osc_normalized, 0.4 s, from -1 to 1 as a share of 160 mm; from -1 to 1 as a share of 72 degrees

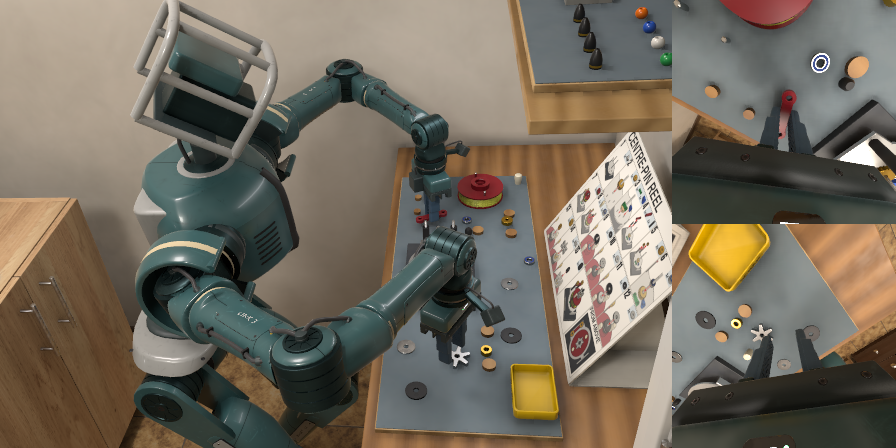R 445 -177 104, 0 0 -100, -51 -86 0, 33. L 401 277 40, 0 -1 -100, 41 -91 1, 13. Base. Camera 452 -965 976, -17 78 -60, 99 13 -11

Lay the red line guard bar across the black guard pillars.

[0.000, 0.000, 0.000, 0.000, 0.000, 0.000, 0.40, 0.059, -0.348, 0.376, -0.001, -0.003, -0.174, 0.87, 0.000, 0.000, 0.000]
